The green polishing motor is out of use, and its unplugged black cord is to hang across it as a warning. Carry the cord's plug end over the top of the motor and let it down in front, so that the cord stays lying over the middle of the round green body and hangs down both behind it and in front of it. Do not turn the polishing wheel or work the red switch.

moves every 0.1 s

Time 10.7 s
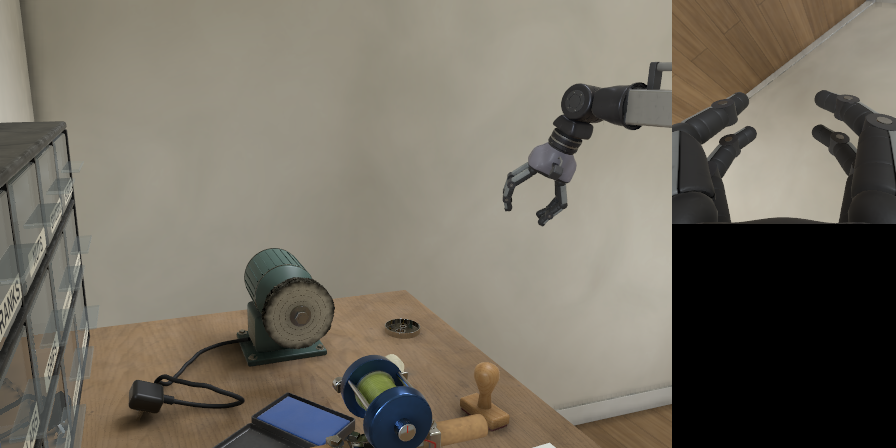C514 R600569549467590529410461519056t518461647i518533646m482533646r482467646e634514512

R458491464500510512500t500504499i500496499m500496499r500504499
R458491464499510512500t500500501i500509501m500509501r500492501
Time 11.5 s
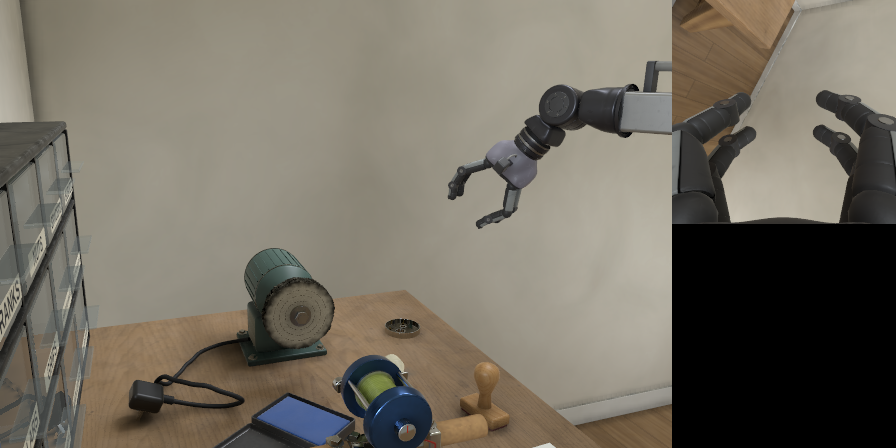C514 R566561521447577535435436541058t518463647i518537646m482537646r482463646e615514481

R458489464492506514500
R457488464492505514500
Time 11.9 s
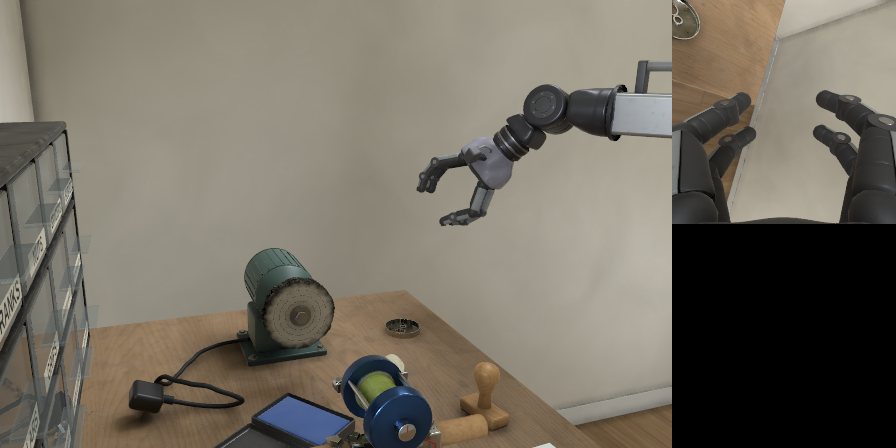C514 R546556505434569532454431556058t518463647i518537646m482537646r482463646e606514470

R458488465489504513500
R458487464489503513500
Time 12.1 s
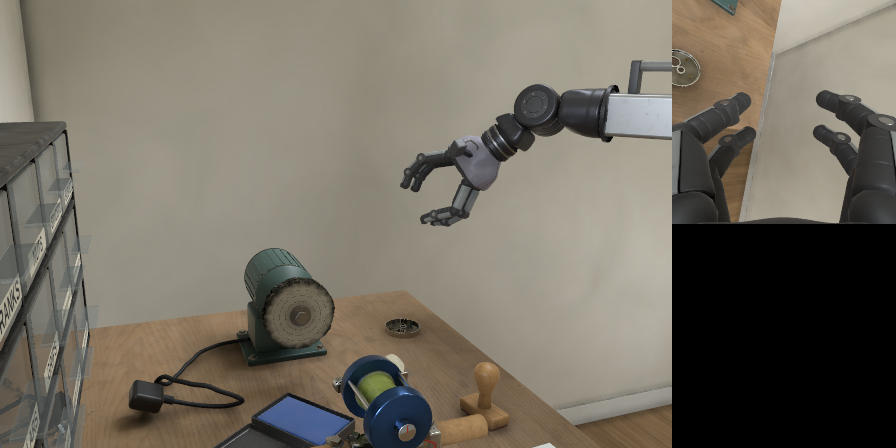C514 R539554499430566529461431561058t518463647i518537646m482537646r482463646e601514466

R458487464489503512500
R459487465488502512500
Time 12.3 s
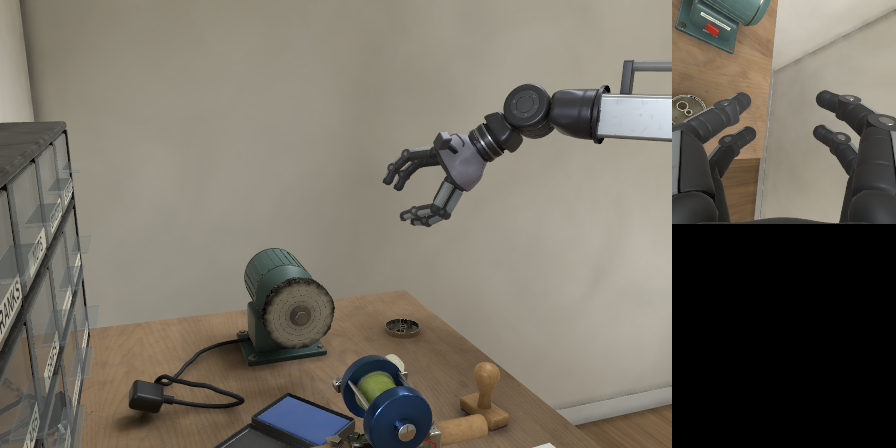C514 R528551490424560525470434569058t518463647i518537646m482537646r482463646e596514461

R458487465488501511500
R458488465488501510500
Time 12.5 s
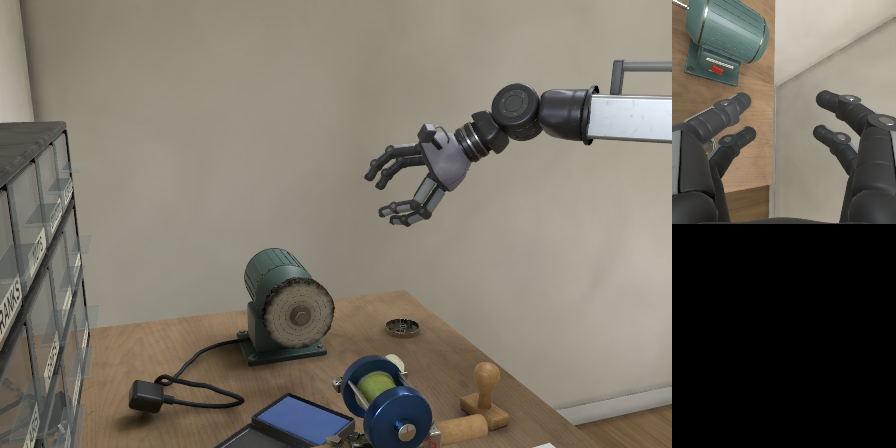C514 R521549484421557522475437573058t518463647i518537646m482537646r482463646e591514457

R458489465487501509500
R458489465487501509500
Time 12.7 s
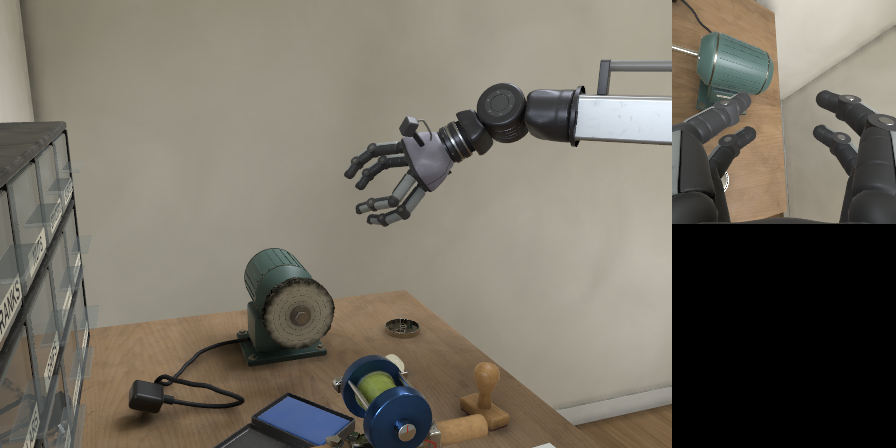C514 R512547477417553517479442579058t518463647i518537646m482537646r482463646e584514453

R458490465488500508500
R457491464488500506500
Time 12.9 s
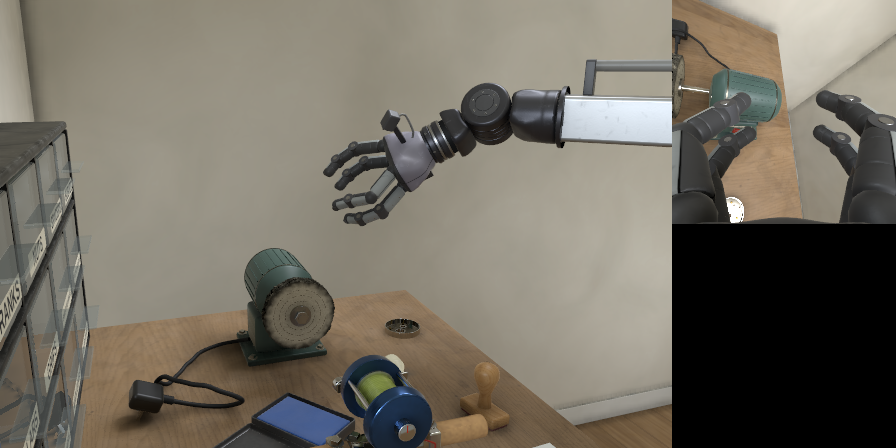C514 R503545469414550513483448584058t518463647i518537646m482537646r482463646e578514449

R456494464488500505500
R457496464488500503500
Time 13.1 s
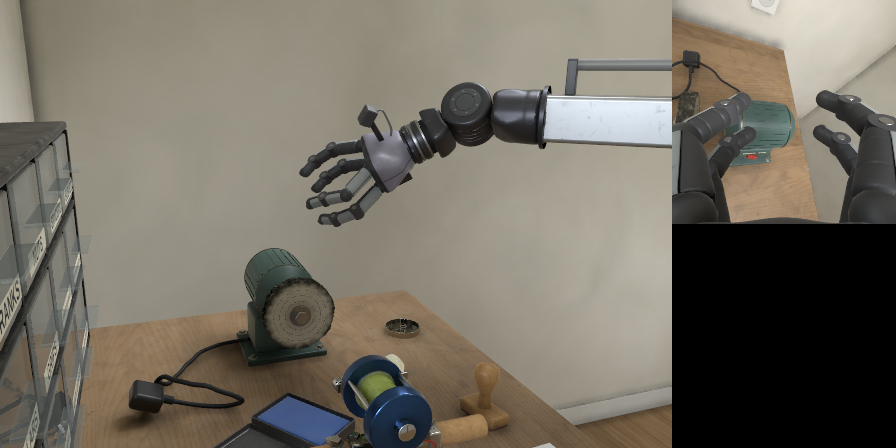C514 R494543462413548509485455588058t518463647i518537646m482537646r482463646e570514445

R457499464489499501500
R457502464491499499500
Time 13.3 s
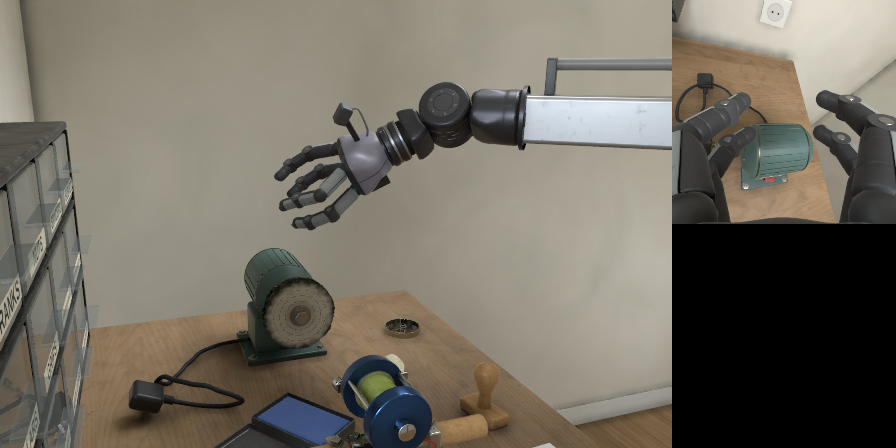C514 R483543452412548504485464592058t518463647i518537646m482537646r482463646e562514441

R456506464491499497500
R457510465493499495500
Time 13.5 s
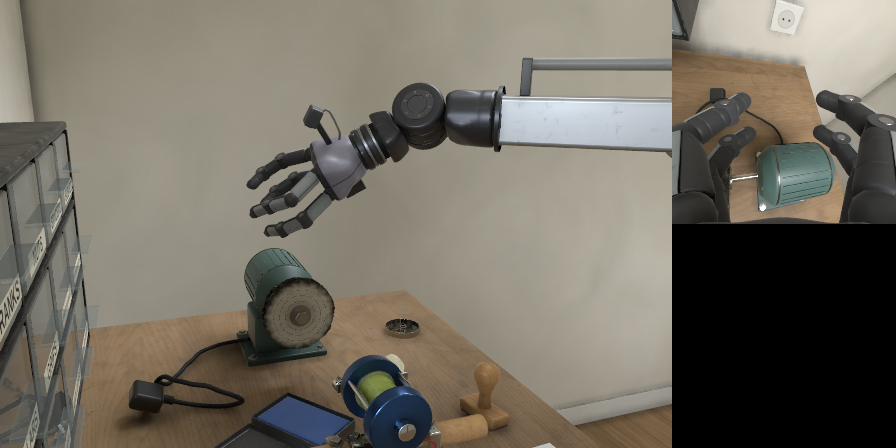C514 R474545445414550501484470594058t518463647i518537646m482537646r482463646e553514436

R457514464493499493500
R457516465495500491500
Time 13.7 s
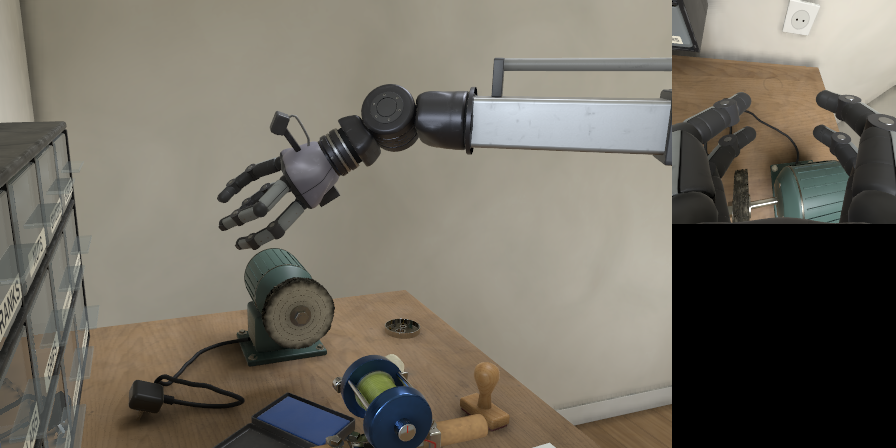C514 R465548437416555498482475595058t518463647i518537646m482537646r482463646e543514432

R458518466496499489500
R459518467496499488500
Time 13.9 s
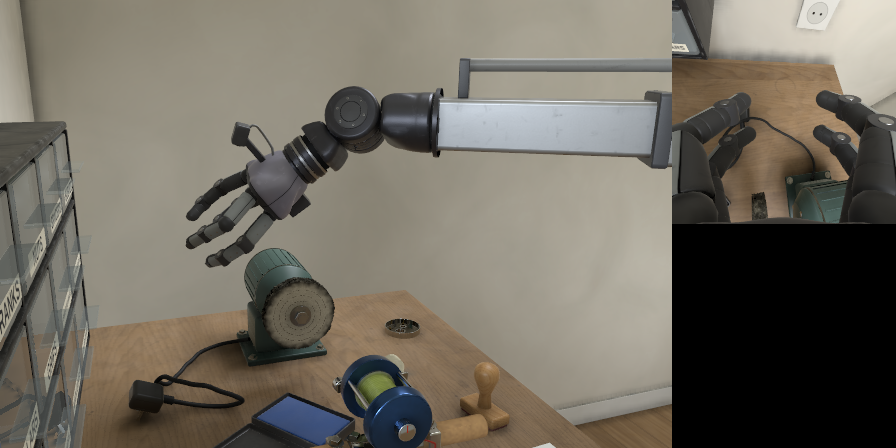C514 R456552430421562496479479596058t518463647i518537646m482537646r482463646e531514427

R462518469497499488500
R466518472498499488500
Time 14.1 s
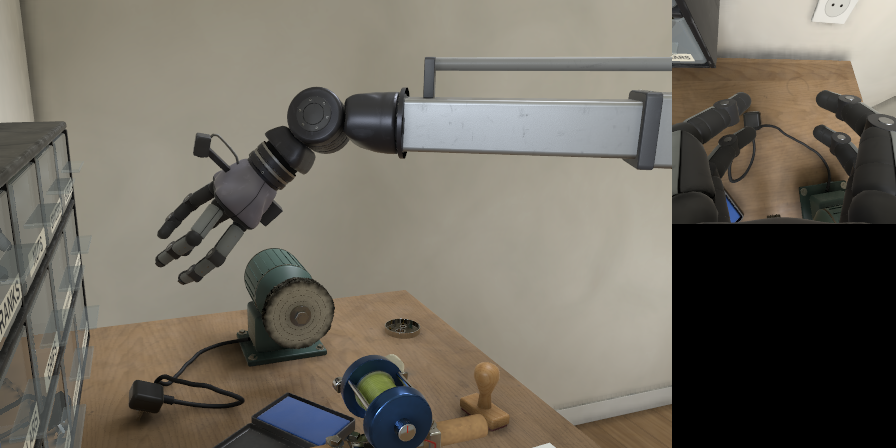C514 R448556424427568495477483596058t518463647i518537646m482537646r482463646e520514422

R469516474498499489500
R479511483498499492500
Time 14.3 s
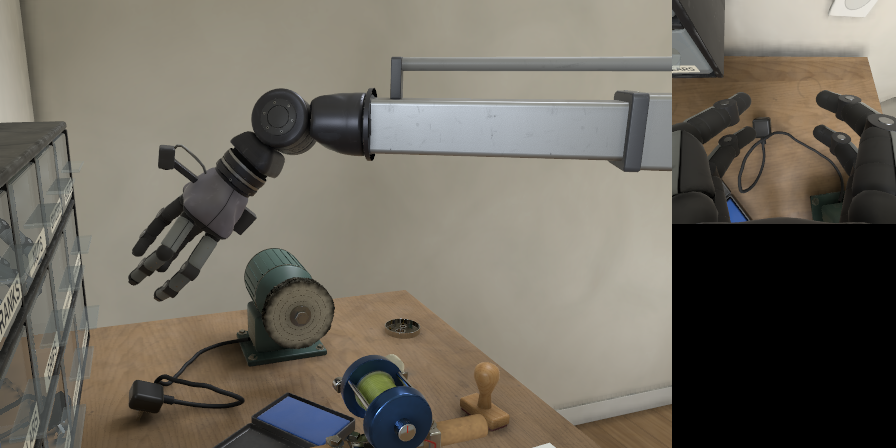C514 R442559419432573493475486596058t518463647i518537646m482537646r482463646e510514418

R490505492
hold
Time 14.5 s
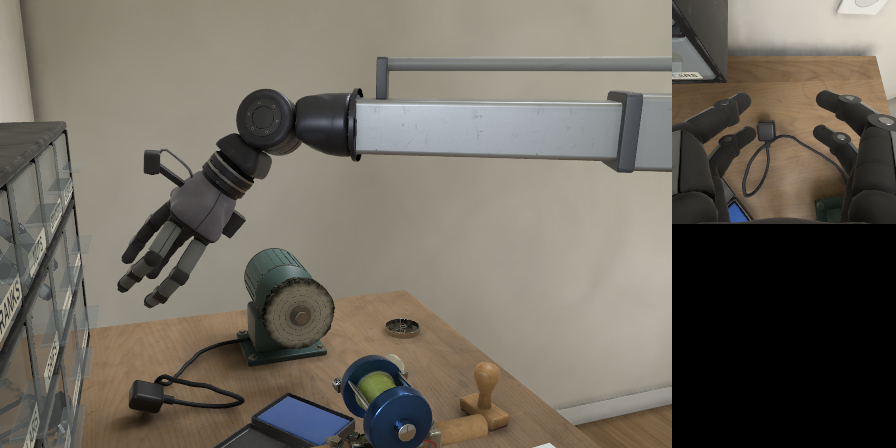C514 R441560418434574493475487596058t518463647i518537646m482537646r482463646e506514417

hold
hold
hold
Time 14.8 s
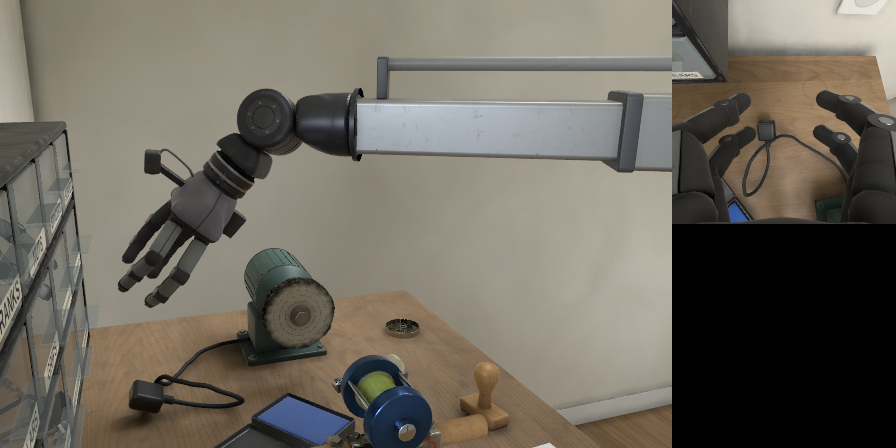C514 R441560418434574492475487596058t518463647i518537646m482537646r482463646e506514417

R500502500
R500508500e500508499
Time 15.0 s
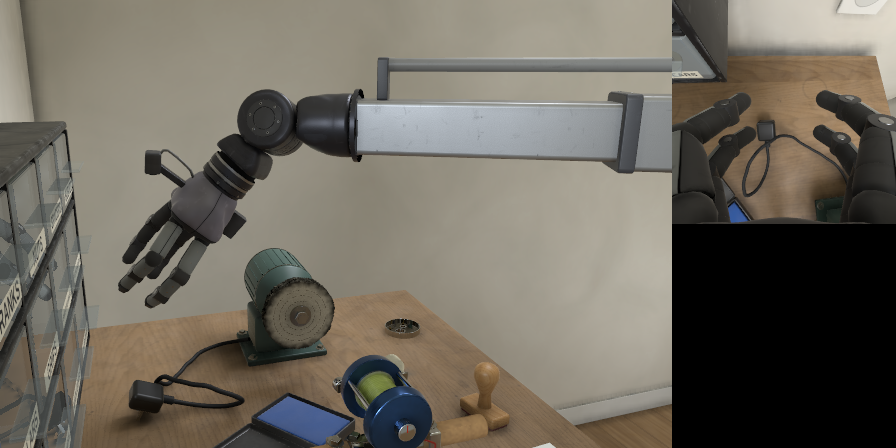C514 R441560418433574492475487596058t518463647i518537646m482537646r482463646e506514417

R500517500e500516499
R500524500e499522499
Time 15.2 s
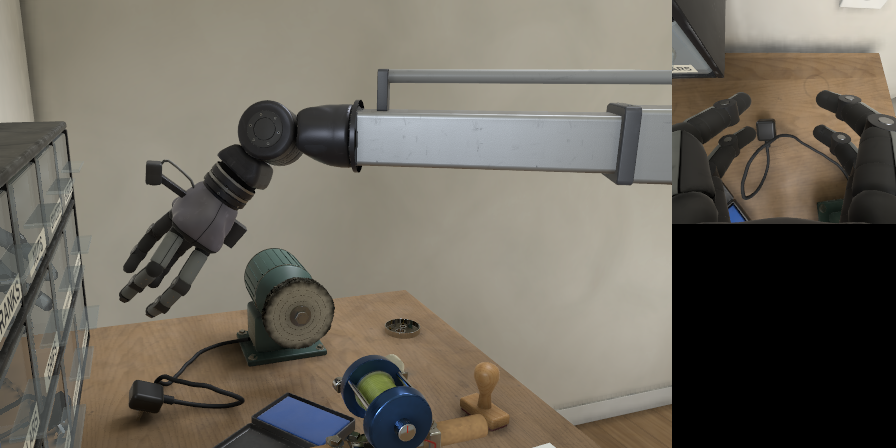C514 R441564418434574492475487596058t518463647i518537646m482537646r482463646e506517417

R500529500e497524499
R500530500e497524499
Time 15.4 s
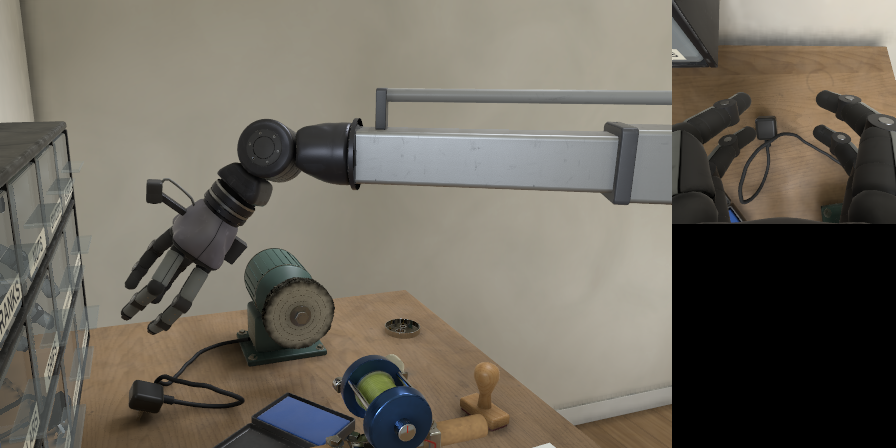C514 R441570418434575493475487596058t518463647i518537646m482537646r482463646e506522417

R500528500e498523499
R500527500e499523500
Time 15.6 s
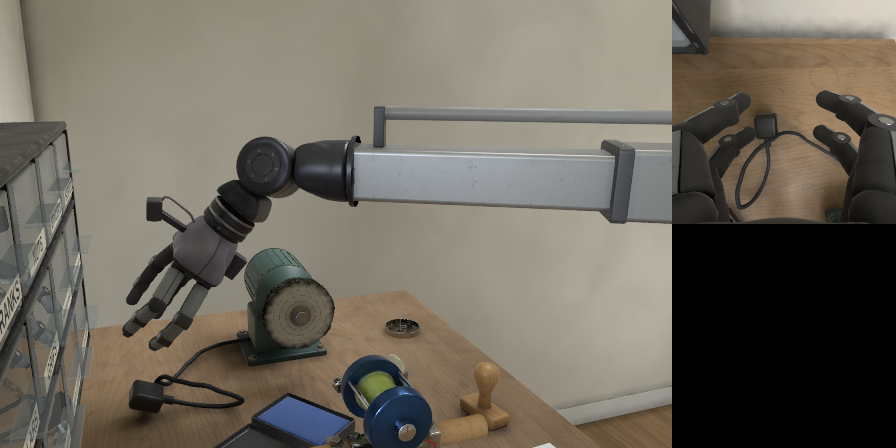C514 R441575418435575493475487596058t518463647i518537646m482537646r482463646e506527417

R500527500e499523500
R500526500e500523500
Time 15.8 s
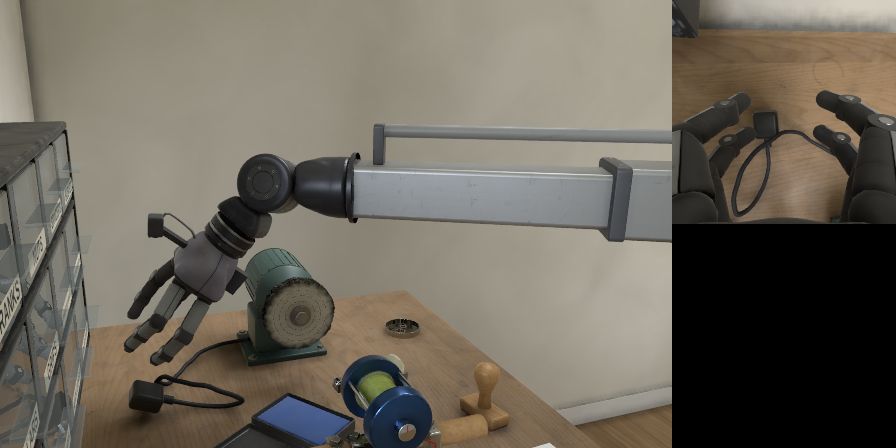C514 R441579418435575493475487596058t518463647i518537646m482537646r482463646e506532417

R500521500e503523500
R500514500e503516500
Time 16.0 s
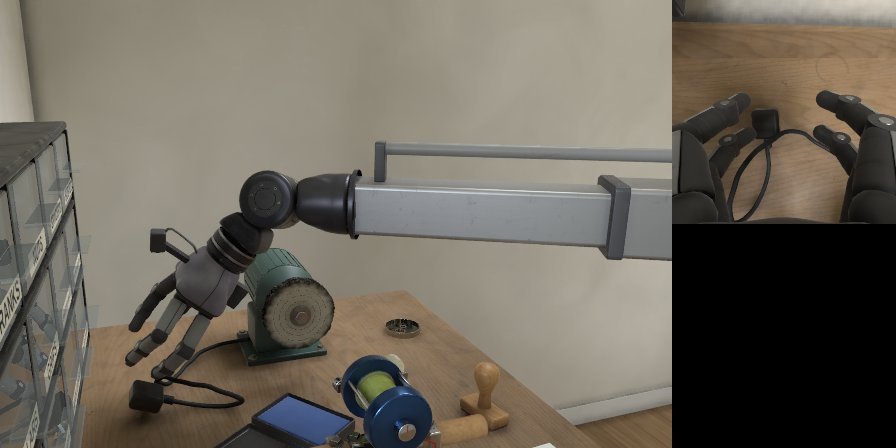C514 R441584417434574492475487596058t518463647i518537646m482537646r482463646e506537417

hold
hold
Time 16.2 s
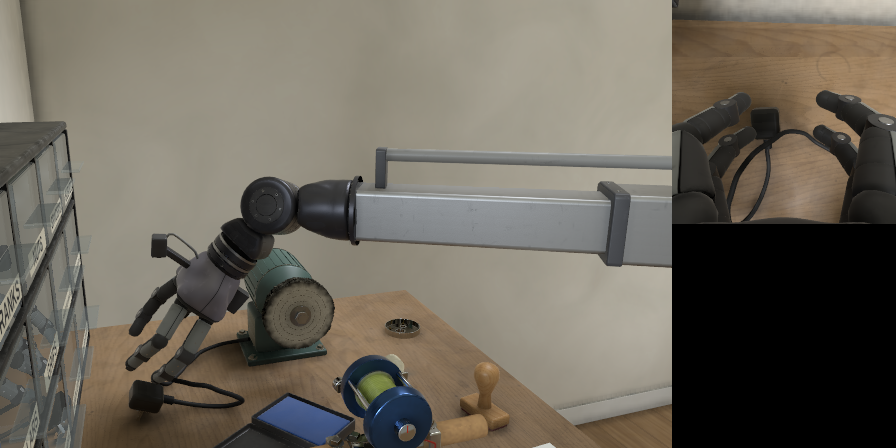C514 R441585418433574492475487596058t518463647i518537646m482537646r482463646e507539417

hold
hold
hold
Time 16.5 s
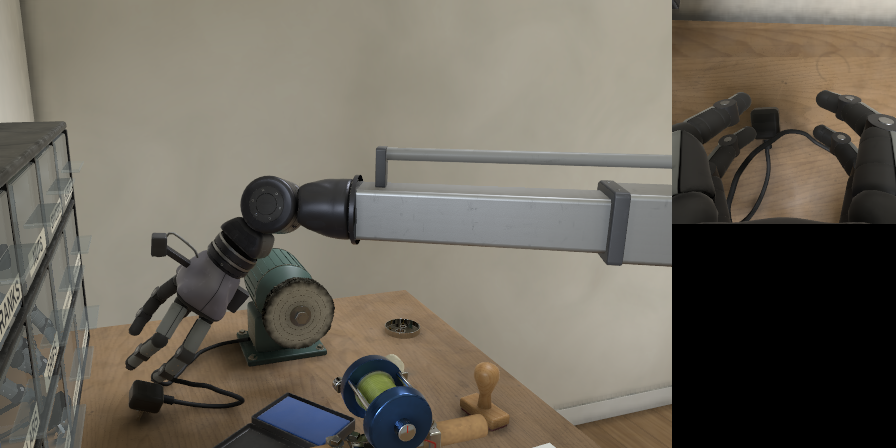C514 R441585418433574492475487596058t518463647i518537646m482537646r482463646e506539417

R493507491501501494500
R486515483501501488500
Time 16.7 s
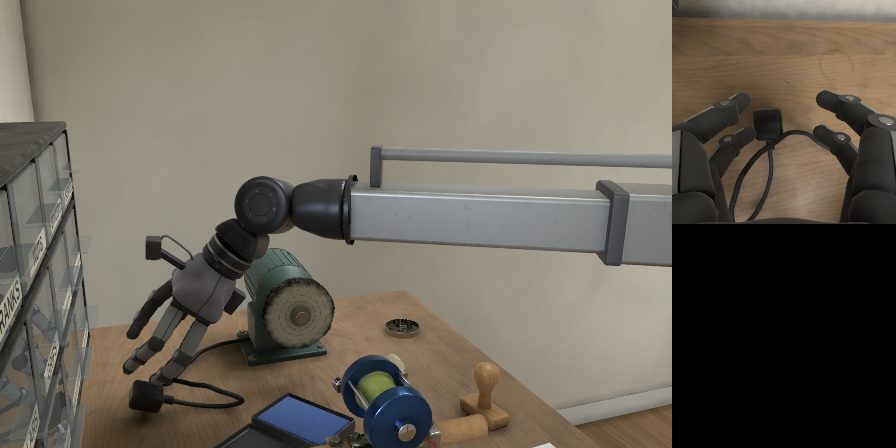C514 R441585417435576493475487596058t518463647i518537646m482537646r482463646e505539416

R484520482502501484500
R489520489502501483500
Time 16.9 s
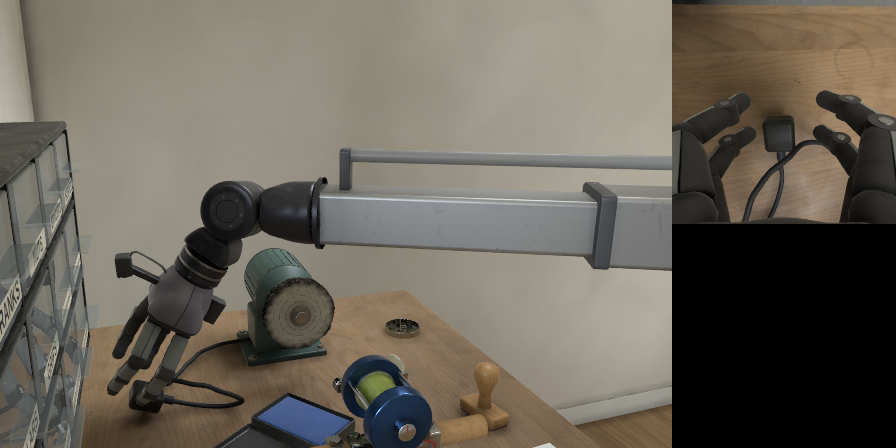C514 R437591412447584495474490596058t518463647i518537646m482537646r482463646e496539412

R495517496502501484500
R498514498501500486500
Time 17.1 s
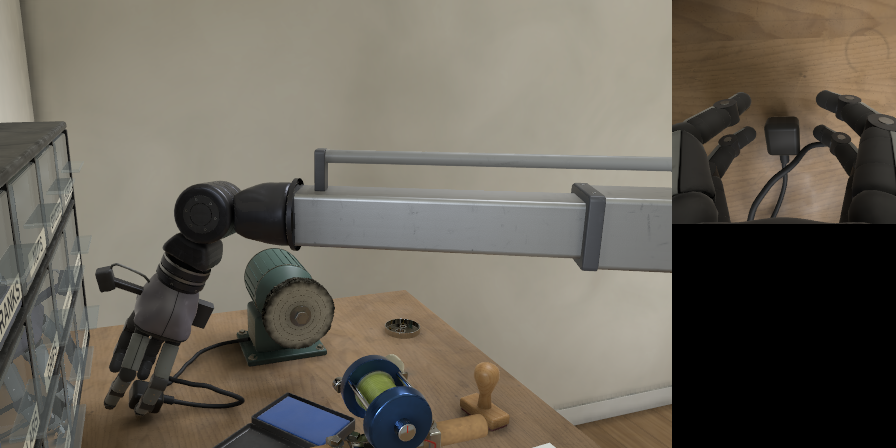C514 R436594412457590496474491596058t518463647i518537646m482537646r482463646e489539410

R500509500501500490500
hold
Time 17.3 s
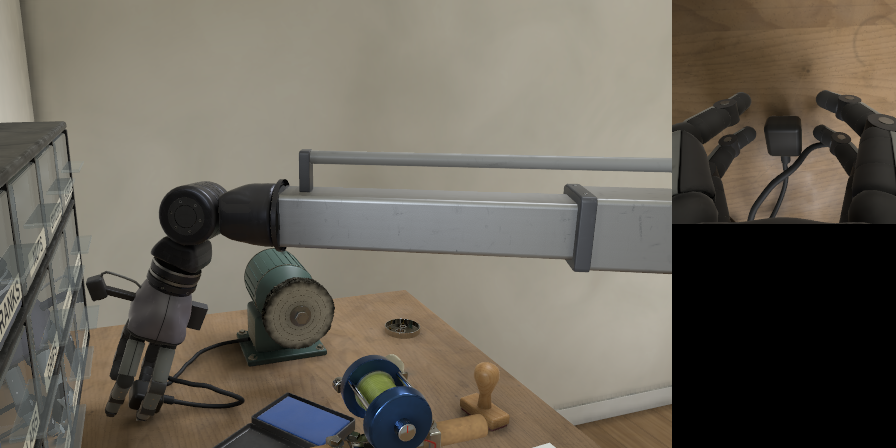C514 R436596412461592496473492596058t518463647i518537646m482537646r482463646e485539410

hold
Rt500501500i500499500m500499500r500501500
Rt500507500i500493500m500493500r500507500
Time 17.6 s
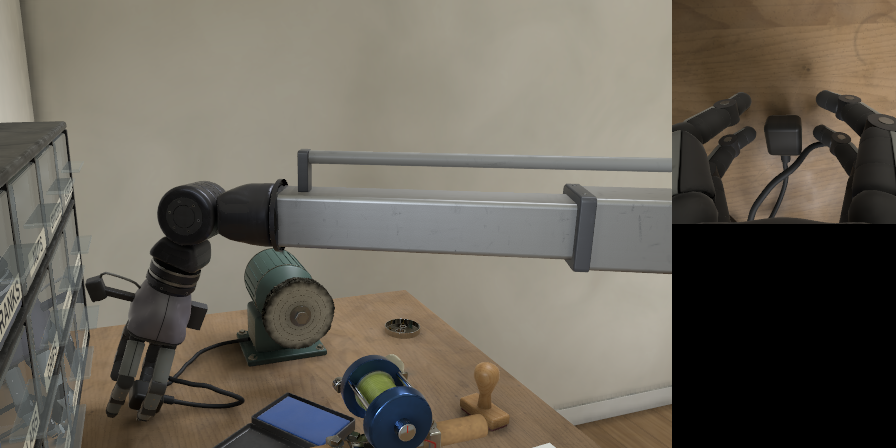C514 R436596412462593497473492596057t518464647i518537646m482537646r482464646e484539410

Rt500512500i500488500m500488500r500512500
Rt500512500i500488500m500488500r500512500
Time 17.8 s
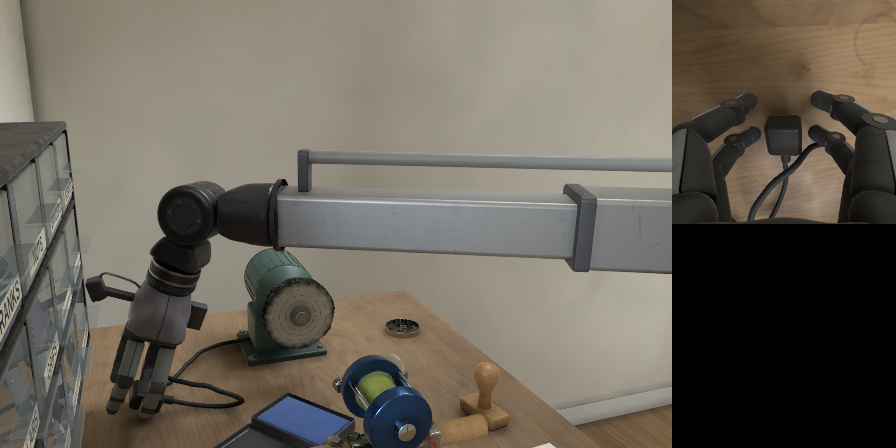C514 R436596412462593497473492596042t518472647i518530647m482530647r482471646e484539410

Rt500511500i500488500m500488500r500512500
Rt500507498i500491498m500491498r500509498
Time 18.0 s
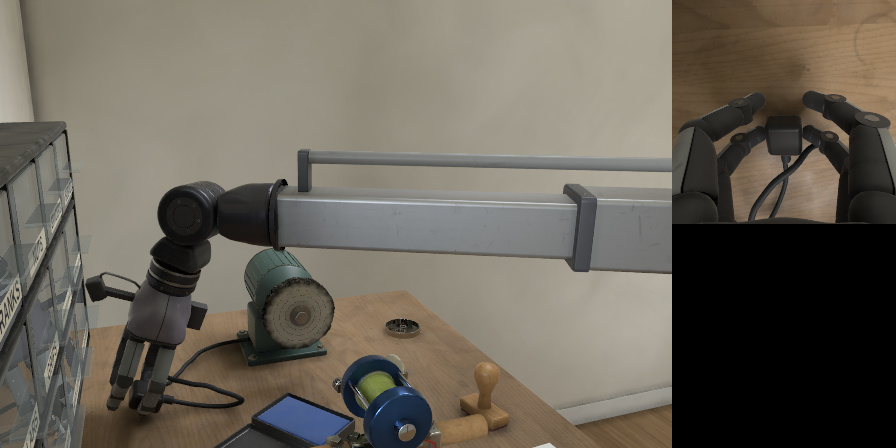C514 R436596412462593497473492596029t518478647i518523647m482525647r482475647e484539410

Rt500518493i500475490m500474490r500526490
Rt500527486i500462478m500459477r500541477
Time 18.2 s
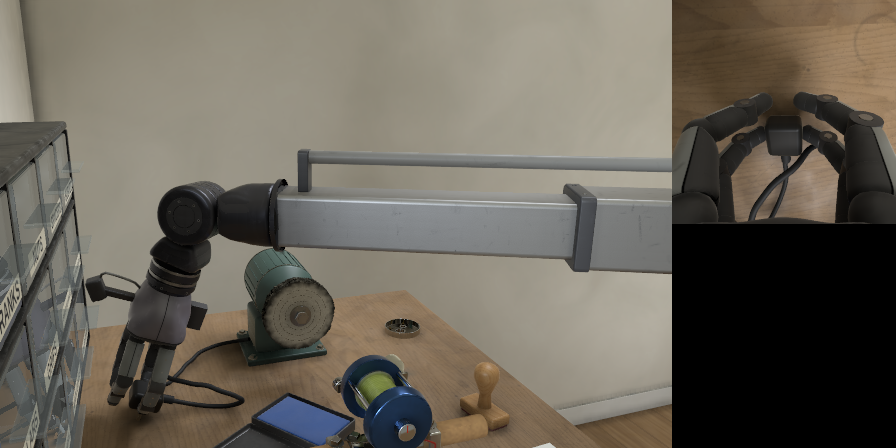C514 R436596412462593497473492596018t518483644i518516644m482524646r482476646e484539410

Rt500525487i500466480m500457476r500543476
Rt500511494i500484491m500461479r500539479
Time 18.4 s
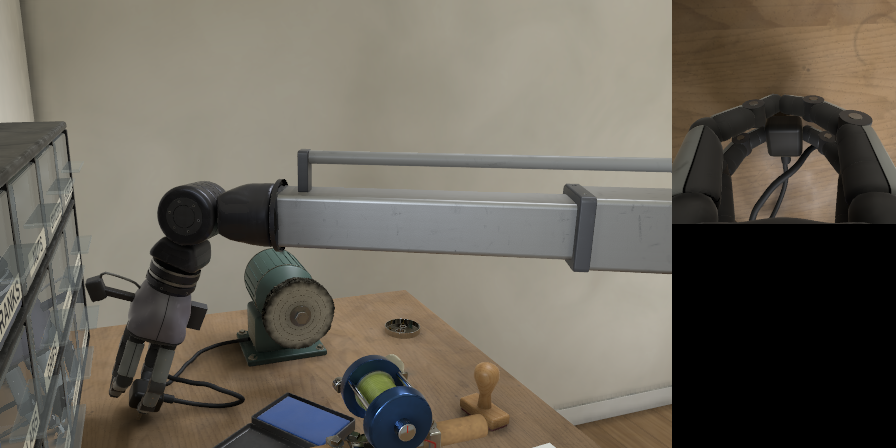C514 R436596412462593497473492596000t518493640i518503638m482523646r482477645e484539410

Rt500504498i500494498m500470487r500530487
R503496501500497505500t500497501i500503502m500479492r500521492
R507489502501494512500t500490503i500512505m500489497r500511497
